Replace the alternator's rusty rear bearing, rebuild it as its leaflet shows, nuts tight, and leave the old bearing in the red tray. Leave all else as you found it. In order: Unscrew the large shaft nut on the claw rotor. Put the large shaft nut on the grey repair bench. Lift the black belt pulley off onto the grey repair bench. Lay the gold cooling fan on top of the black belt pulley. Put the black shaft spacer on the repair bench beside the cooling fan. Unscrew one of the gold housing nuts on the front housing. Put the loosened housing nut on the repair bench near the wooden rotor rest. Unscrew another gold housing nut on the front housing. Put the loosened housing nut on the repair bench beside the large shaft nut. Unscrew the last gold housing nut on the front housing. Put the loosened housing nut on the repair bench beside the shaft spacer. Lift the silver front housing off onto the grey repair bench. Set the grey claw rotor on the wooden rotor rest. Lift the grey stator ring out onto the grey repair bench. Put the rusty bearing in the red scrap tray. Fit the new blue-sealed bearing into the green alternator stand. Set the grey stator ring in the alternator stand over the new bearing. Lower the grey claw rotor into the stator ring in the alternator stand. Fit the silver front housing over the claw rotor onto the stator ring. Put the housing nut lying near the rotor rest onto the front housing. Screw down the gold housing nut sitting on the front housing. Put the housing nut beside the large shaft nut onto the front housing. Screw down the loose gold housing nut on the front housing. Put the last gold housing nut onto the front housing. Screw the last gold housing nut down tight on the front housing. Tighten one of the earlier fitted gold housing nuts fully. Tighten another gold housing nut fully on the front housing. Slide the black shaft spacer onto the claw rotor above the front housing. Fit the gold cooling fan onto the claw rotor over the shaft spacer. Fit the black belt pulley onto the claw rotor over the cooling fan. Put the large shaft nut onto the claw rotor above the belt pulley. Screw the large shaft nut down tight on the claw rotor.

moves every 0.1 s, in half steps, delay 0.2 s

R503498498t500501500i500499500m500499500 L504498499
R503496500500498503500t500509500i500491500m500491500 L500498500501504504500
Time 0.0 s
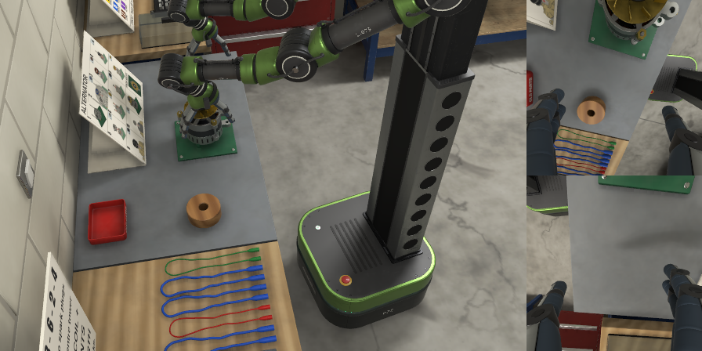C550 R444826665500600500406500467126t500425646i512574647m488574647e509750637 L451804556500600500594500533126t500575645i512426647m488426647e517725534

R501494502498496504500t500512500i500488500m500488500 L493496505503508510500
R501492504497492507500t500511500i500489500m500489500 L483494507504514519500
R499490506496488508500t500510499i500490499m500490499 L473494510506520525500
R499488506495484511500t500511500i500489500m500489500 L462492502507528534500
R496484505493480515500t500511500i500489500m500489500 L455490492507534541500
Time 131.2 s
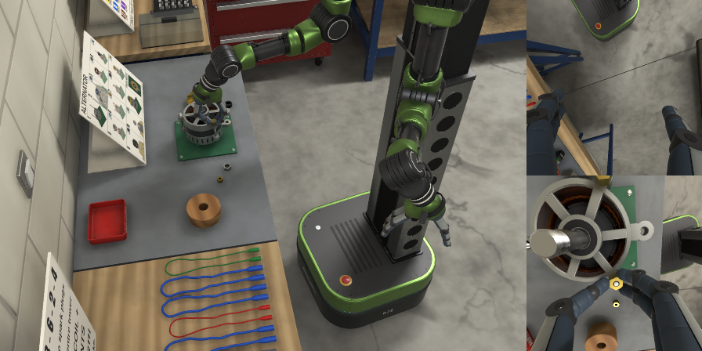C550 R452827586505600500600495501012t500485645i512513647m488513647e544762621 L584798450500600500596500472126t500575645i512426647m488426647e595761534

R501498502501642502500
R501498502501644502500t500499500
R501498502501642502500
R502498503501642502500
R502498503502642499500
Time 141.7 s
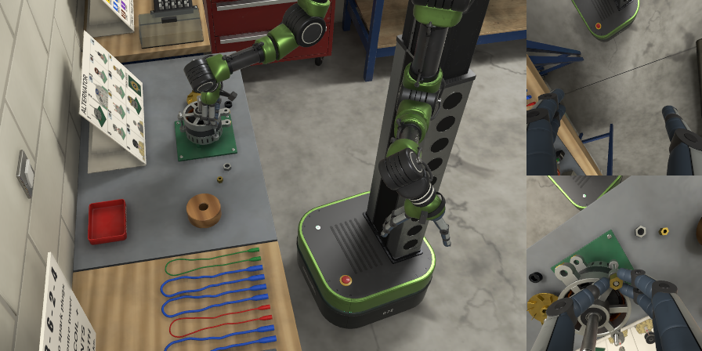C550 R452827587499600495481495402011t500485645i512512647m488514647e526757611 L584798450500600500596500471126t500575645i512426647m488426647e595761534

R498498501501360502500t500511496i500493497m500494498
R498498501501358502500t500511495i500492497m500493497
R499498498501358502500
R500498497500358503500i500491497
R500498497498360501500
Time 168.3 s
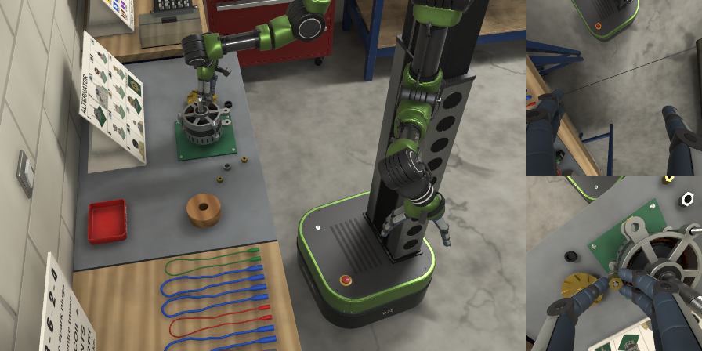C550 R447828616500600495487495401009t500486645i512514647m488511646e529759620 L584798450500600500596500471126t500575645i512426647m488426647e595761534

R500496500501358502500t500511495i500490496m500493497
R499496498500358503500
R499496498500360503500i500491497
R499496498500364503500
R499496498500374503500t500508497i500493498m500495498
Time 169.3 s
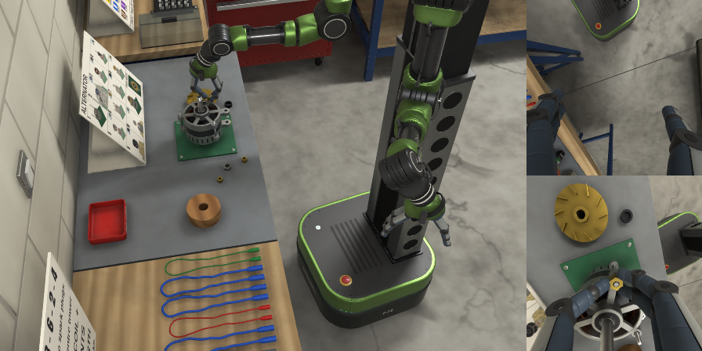C550 R447828616505600501600495492010t500486644i512513647m488512646e547762624 L584798450500600500596500472126t500575645i512426647m488426647e595761534

Rt500497500i500503499
Rt500499500i500503499m500503500
Ri500501500
R503498500500524500500m500501499
R506500501500564500500
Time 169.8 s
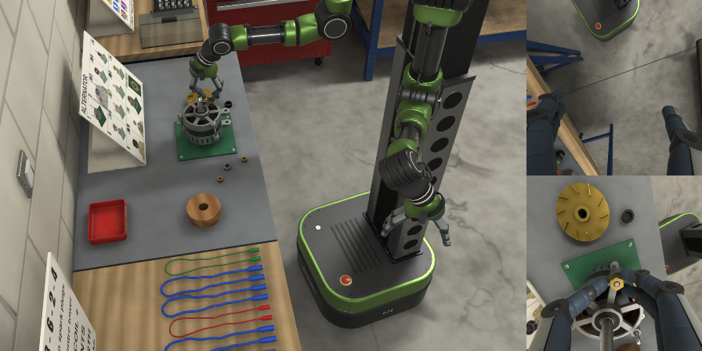C550 R447827616505600500600495492017t500482644i512517646m488516646e547762624 L584798450500600500596500471126t500575645i512426647m488426647e595761534

R506498501500600500500t500499500i500501500m500502500
R504498502500624500500t500498501
R501498502501636502500t500498501i500502500m500502501
R501498504501642502500i500501500
R500498503501642502500t500499500
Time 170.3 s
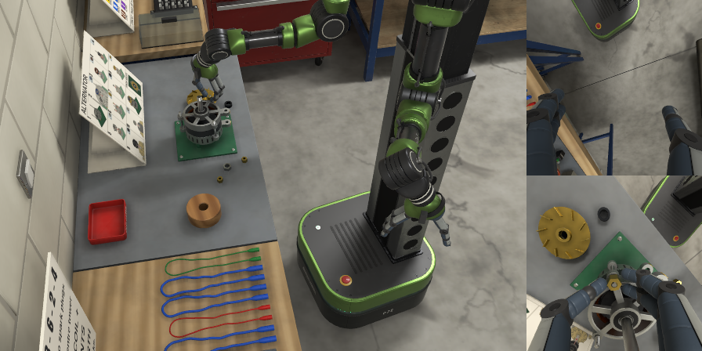C550 R448828616505600496573494432020t500481645i512518646m488518646e542762623 L584798450500600500596500471126t500575645i512426647m488426647e595761534

R502498503501642502500
R503498500502642499500t500499500i500501500m500501500
R506498501502642499500
R504496502502624499500t500504500i500496500m500496500
R504498502502580499500
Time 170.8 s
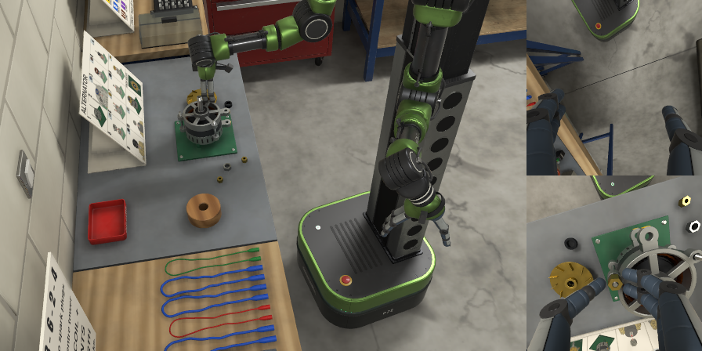C550 R447828616498600495477494403022t500480645i512519646m488519646e528759620 L584798450500600500596500471126t500575645i512426647m488426647e595761534

Rt500504500
R504498502499512498500t500504500i500496500m500496500
R503498500499504498500t500504500i500496500m500496500
Rt500504500i500496500m500496500
R501498502500482500500t500502500i500500501m500495500
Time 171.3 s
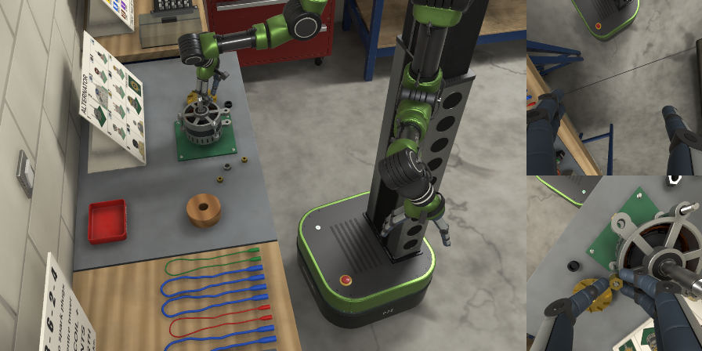C550 R448827616497600496445495417011t500486645i512514646m488514647e524757619 L584798450500600500596500471126t500575645i512426647m488426647e595761534

R500500503498440501500i500499500m500499500
R498500501498396501500t500506498i500495498m500496498
R498500501500370500500t500511495i500491496m500493496
R500498500501360502500t500513494i500490496m500491496
R500498500501358502500m500492497
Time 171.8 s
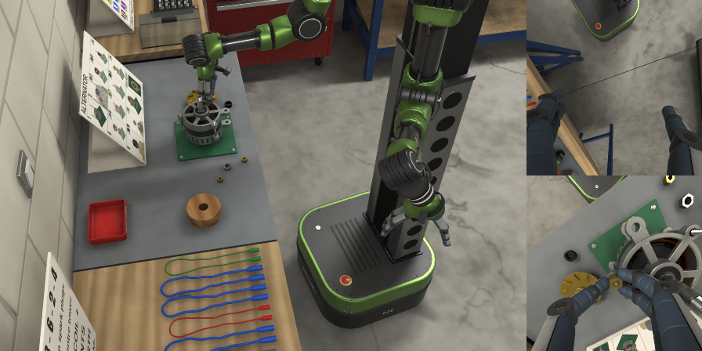C550 R447828617500600494489494401008t500487645i512512646m488512646e529759620 L584798450500600500596500471126t500575645i512426647m488426647e595761534

R499498498501358502500t500512495
R499496498501358502500
R500496497500360503500
R500498497500364503500
R500498497500378503500t500509496i500494497m500495498
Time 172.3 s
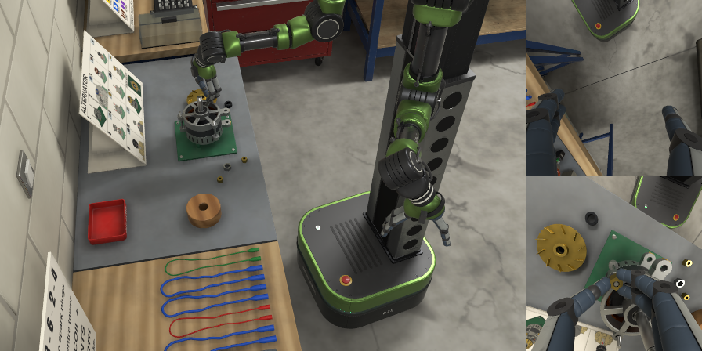C550 R447828616506600497580494440006t500488645i512511646m488511646e542762623 L584798450500600500596500471126t500575645i512426647m488426647e595761534

R502496499498418504500t500503499i500498499m500499499
R503496500498468504500t500499500i500501500m500501500
R504498502500530503500t500498500i500502500m500502500
R504498502500582500500t500497500i500503500m500503500
R504498502500616500500t500496500i500505500m500505500
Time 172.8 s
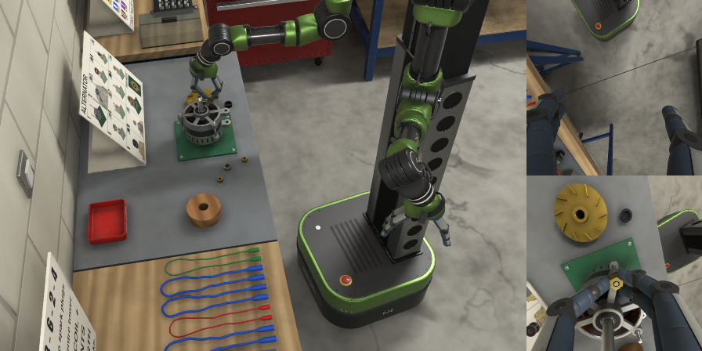C550 R447827616505600499599495484010t500486645i512513646m488512646e547762624 L584798450500600500596500472126t500575645i512426647m488426647e595761534

R502498503500632500500t500495500i500506500m500506500
R502498503501640502500t500495500
R501498502501642502500
R501498502501642502500t500499500
R501498502503642500500
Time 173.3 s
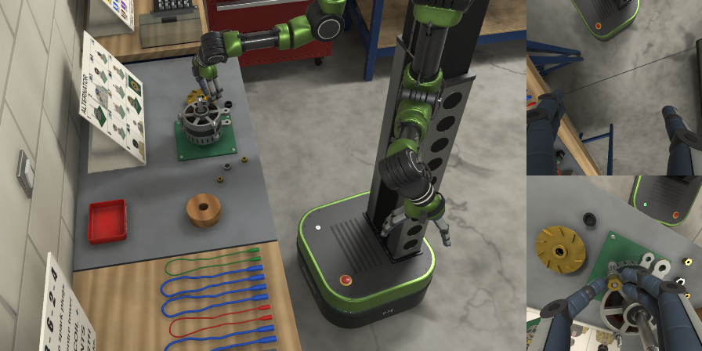C550 R448827616503600495546494412023t500479645i512519646m488519646e538761622 L584798450500600500596500471126t500575645i512426647m488426647e595761534

R503498500502642499500t500501500
R504498502502638499500t500503500i500498500m500498500
R505498504500600497500t500505500i500496500m500496500
R505498504500556497500t500505500
Rt500505500i500496500m500496500
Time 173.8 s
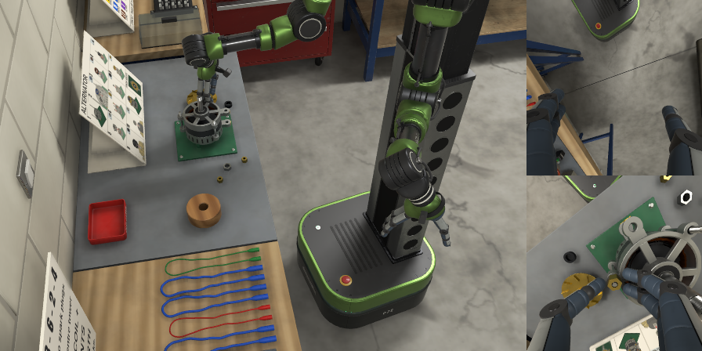C550 R448828616497600496452495412020t500481645i512518646m488518646e525758619 L584798450500600500596500471126t500575645i512426647m488426647e595761534

R503498500500500500500t500505500i500496500m500496500
R501498502500458500500t500505500i500496500m500501500
R498498501500412500500t500505500i500496500
R498498501500378500500t500499500i500496500
R497498502500364500500t500503499i500499500m500498500
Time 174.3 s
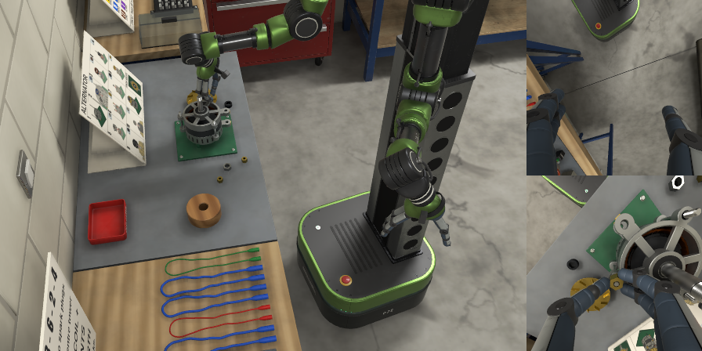C550 R448827617499600495463495407011t500487646i512513646m488516646e526758619 L584798450500600500596500471126t500575645i512426647m488426647e595761534

R497498500500358503500t500509496i500496498m500494498
R497498500500358503500t500514494i500493497m500491497
R499498498500358503500t500515493i500492496m500491497
R498498497501358502500t500514494
R499498496500362503500i500493497
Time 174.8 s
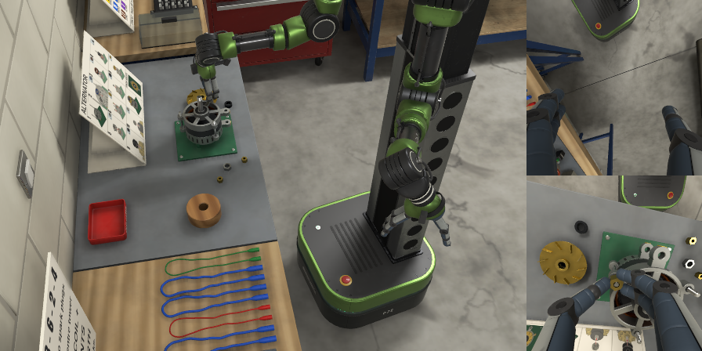C550 R447827617504600495559494420008t500488645i512511646m488514646e540761622 L584798450500600500596500471126t500575645i512426647m488426647e595761534

R499498496500368503500t500512495i500494498m500492498
R500496497498400504500t500505498i500497499m500497499
Rt500499500i500501500m500501500
R502498499500478503500t500498500i500502500m500502500
Rt500497500i500503500m500503500
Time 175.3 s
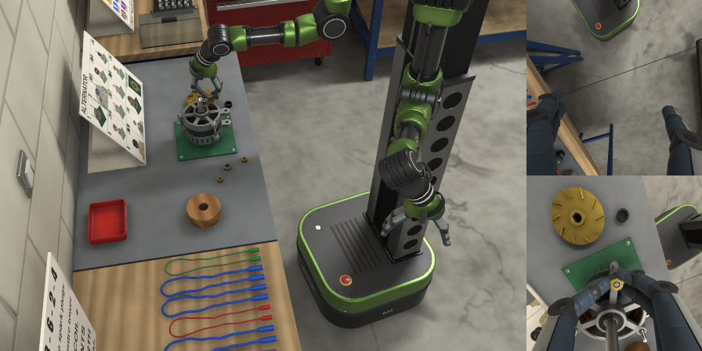C550 R447827616505600500599495490010t500487645i512512646m488515646e547762624 L584798450500600500596500471126t500575645i512426647m488426647e595761534

Rt500496500i500503500m500504500
Rt500494500i500505500m500504500
Ri500505500m500502500
hold
R503498500500512500500t500499500
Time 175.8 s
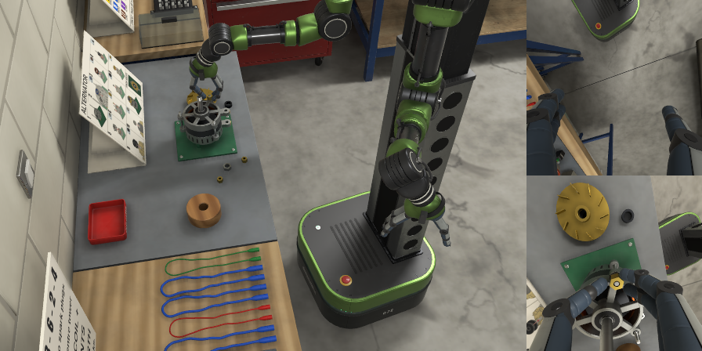C550 R447827616505600500600495492021t500480645i512517646m488520646e547762624 L584798450500600500596500471126t500575645i512426647m488426647e595761534

R504498502500550500500
R504498502499590498500
R504498502500620500500
R502498503501634502500
R502498503501640502500
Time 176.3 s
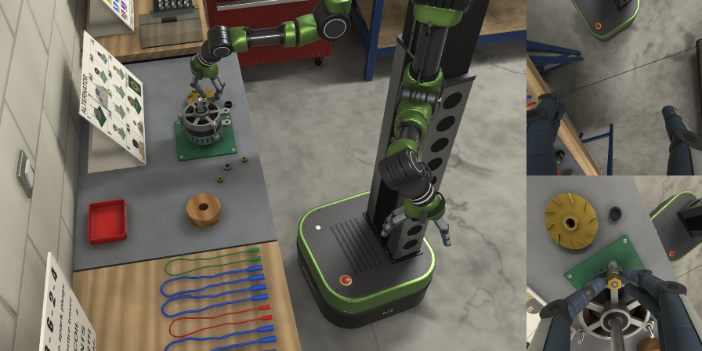C550 R447827616506600497588494453023t500479645i512519646m488520646e545762623 L584798450500600500596500471126t500575645i512426647m488426647e595761534

R501498502501642502500
R502498503501642502500
R504498502502642499500
R504498502502642499500
R503498500502634499500t500504500i500497500m500497500
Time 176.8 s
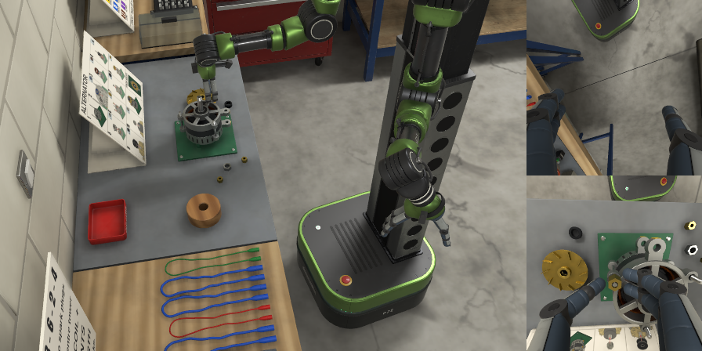C550 R448827616500600494504494400023t500479645i512519646m488520646e532760620 L584798450500600500596500471126t500575645i512426647m488426647e595761534

R504498502502594499500t500505500i500496500m500496500
Rt500505500m500496500
R502498503499518498500t500505500i500496500m500496500
R504498502499506498500t500505500i500496500m500496500
Rt500503500i500496500m500496500
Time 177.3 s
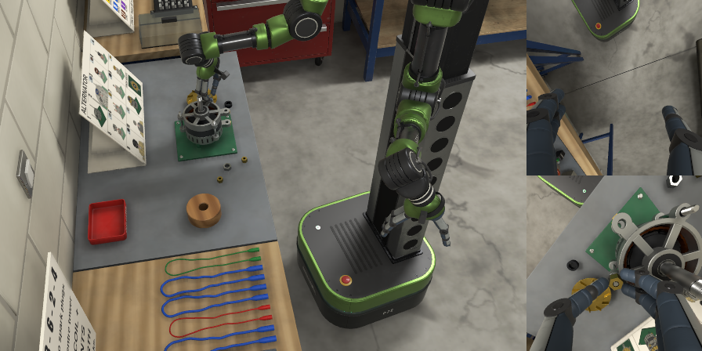C550 R448827616497600496445495416014t500485646i512516646m488516646e524757619 L584798450500600500596500471126t500575645i512426647m488426647e595761534

R501498502500492500500t500499500i500496500m500501500
R500498500500452500500t500503499i500499500m500498499
R498500501500408500500t500509496i500496498m500494497
R498500501500376500500t500512495i500494497m500492497
R498498501501364502500t500510496i500496498m500495498
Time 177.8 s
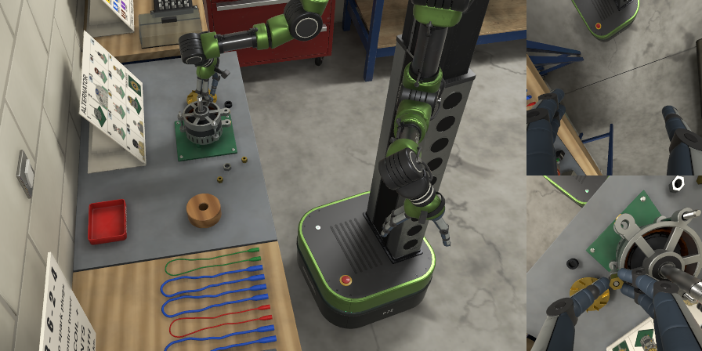C550 R448827617499600495464495407011t500486646i512513647m488514646e526758619 L584798450500600500596500471126t500575645i512426647m488426647e595761534

R497496500500358503500t500510496i500495498m500494498
R499498498500358503500t500511496i500494498m500493498
R498498497501356502500t500512495i500493497m500492497
R499498496500358503500t500513494i500492497m500491497
R499498496500362503500
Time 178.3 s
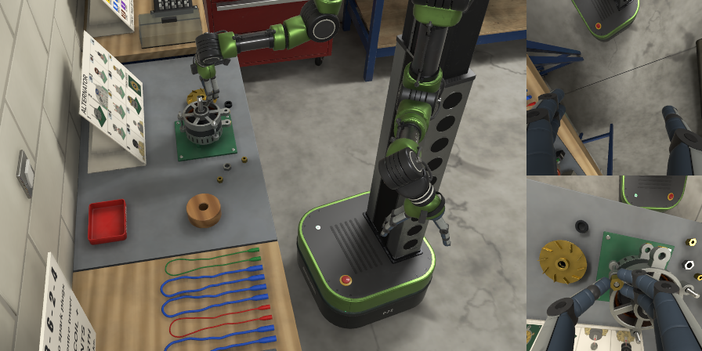C550 R447827617504600496561494421009t500487645i512512646m488514646e540761622 L584798450500600500596500471126t500575645i512426647m488426647e595761534

R499496496500370503500t500511496i500494498m500493498
R500496497501404504500t500505498i500498499m500497499
Rt500499500i500501500m500501500
R503498500500512503500t500498500i500502500m500502500
R504498499498568501500t500497500i500503500m500503500
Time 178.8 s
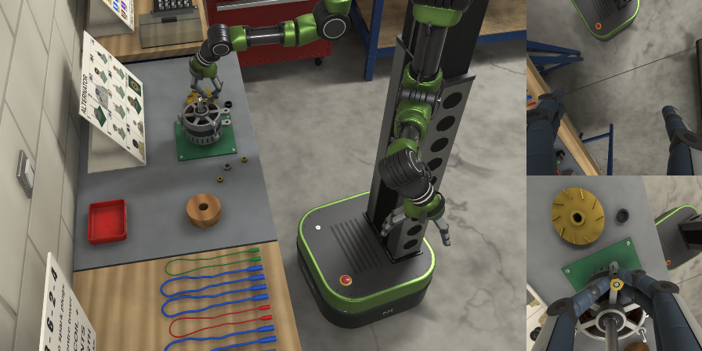C550 R447827616505600500599495489010t500486645i512513646m488514646e547762624 L584798450500600500596500472126t500575645i512426647m488426647e595761534

R506498501498608501500t500496500i500504500m500504500
R502498503498630501500m500502500
R501498504501638502500
R500498503501642502500t500498500
R501498502503642500500i500502500m500501500
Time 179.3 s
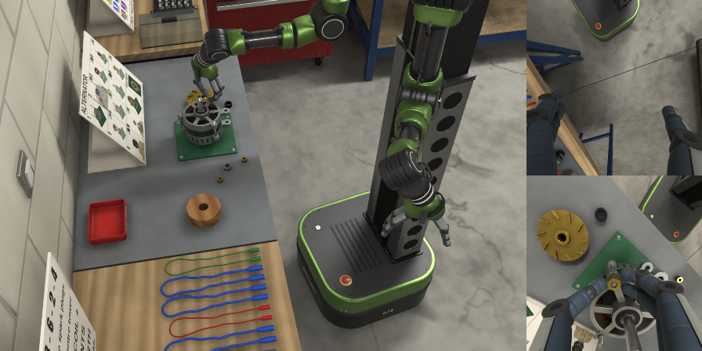C550 R448827616504600496569494428019t500481645i512517646m488518646e542762622 L584798450500600500596500471126t500575645i512426647m488426647e595761534

R503498500502642499500
R504498502502642499500
R504496502502642499500t500501500
R504496502502614499500t500505500i500496500m500496500
R504496502502570499500
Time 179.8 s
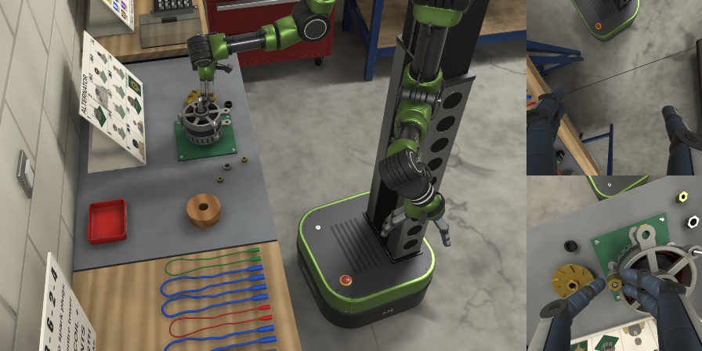C550 R448827616498600495472495404022t500480646i512519646m488519646e528758619 L584798450500600500596500471126t500575645i512426647m488426647e595761534

Rt500505500m500496500
R504500502t500505500i500496500m500496500
R501500502499472498500t500505500i500496500m500496500
R498500501498424501500t500500499i500496500m500501500
R498500501498384501500t500504498i500498499m500498499
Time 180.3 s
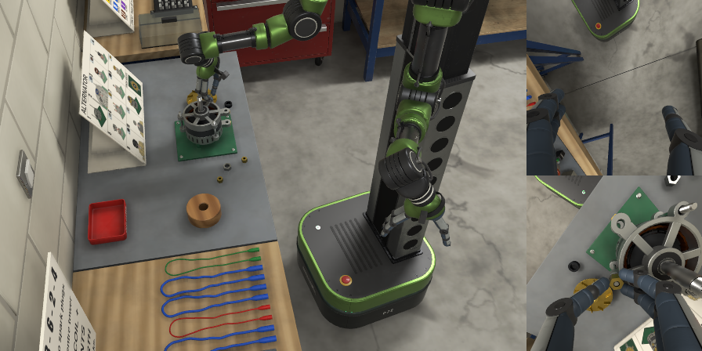C550 R448827617498600496447495415011t500486646i512514647m488514647e524757619 L584798450500600500596500471126t500575645i512426647m488426647e595761534

R498498501500366500500t500509496i500495498m500495498
R498498501501360502500t500514495i500492497m500491497
R497496500501358502500t500513495i500492497
R499498498501358502500m500492497
R500498497501358502500m500492497
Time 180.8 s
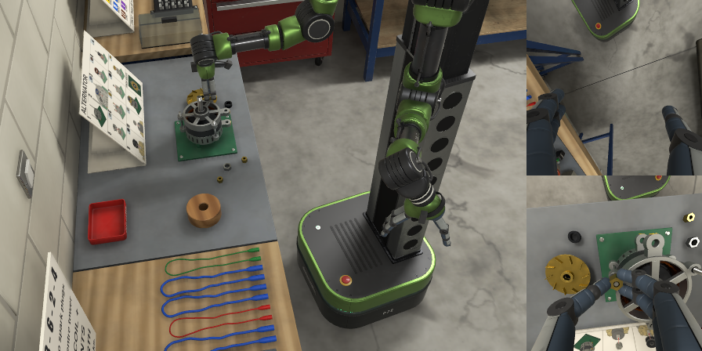C550 R447827617503600495536494407007t500488645i512512646m488512646e536761621 L584798450500600500596500471126t500575645i512426647m488426647e595761534

R500498497500360503500
R502496496500364503500
R500496497500388503500
R502492499498430504500
R502490499
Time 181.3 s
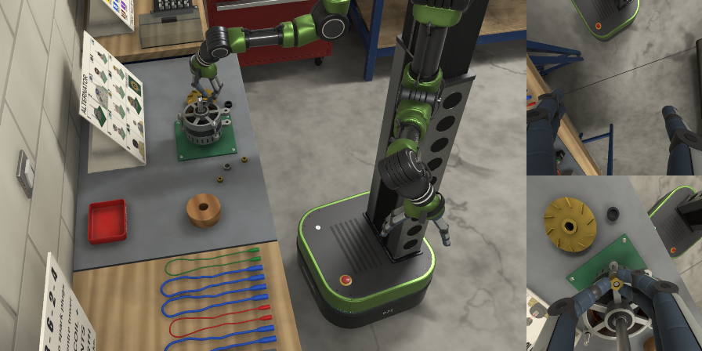C550 R447827616506600500598494479006t500488645i512511646m488512646e546762624 L584798450500600500596500471126t500575645i512426647m488426647e595761534

R502490499498490501500
R502492499
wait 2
Rt500506497i500496498m500495498
R503494500500502500500t500501500i500499500m500499500
Rt500499500i500501500m500501500
R503496500500500500500t500497500i500503500m500503500
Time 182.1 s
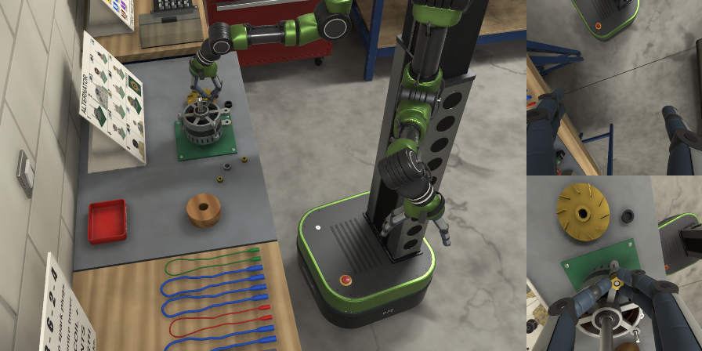C550 R446827616505600500600495493007t500488645i512512646m488512646e547762624 L584798450500600500596500471126t500575645i512426647m488426647e595761534

R504500499t500496500i500504500m500504500
R506504501500506500500t500494500i500506500m500505500
R506506501500542500500t500495500i500506500m500505500
R504504502500582500500t500496500i500503500m500503500
R502502503500616500500
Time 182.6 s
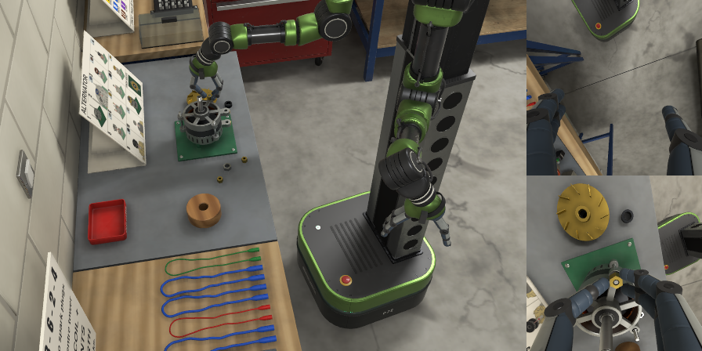C550 R447827616505600500599495490018t500482645i512517646m488517647e547762624 L584798450500600500596500471126t500575645i512426647m488426647e595761534

R501498504500632500500
R501498504501640502500
R501496502501638502500t500502500i500498500m500497500
R502496503503604500500t500504500i500496500m500495500
R500496503503558500500t500504500i500496500m500495500
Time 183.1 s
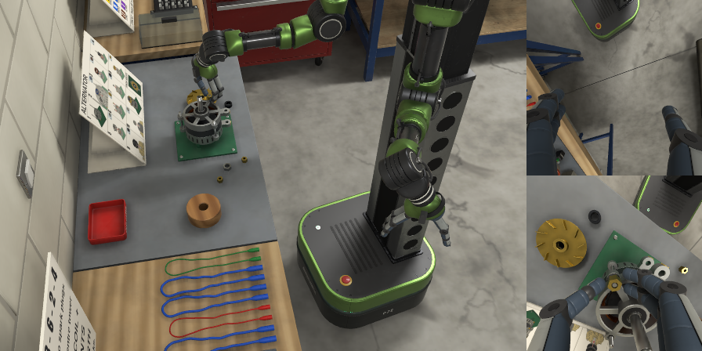C550 R447827616503600495557494418023t500480645i512519646m488519647e539761622 L584798450500600500596500471126t500575645i512426647m488426647e595761534

Rt500504500i500496500m500495500
R501500502500508500500t500504500i500496500m500495500
Rt500504500i500496500m500495500
R501500502500498500500t500504500i500501500m500498500
R501498502500472500500t500503499i500498499m500497499
